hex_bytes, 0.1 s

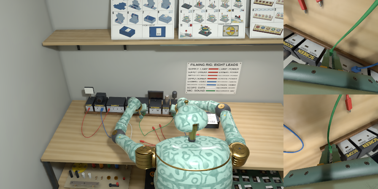R 195 1199 1454, -23 84 49, -94 -32 12, 10. L -36 1192 1482, 31 82 49, -95 29 11, 10. Base. Camera 1262, -3 57 82, 100 4 0

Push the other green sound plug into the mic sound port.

800800800800800800FFF800800800800800800FFF800800800
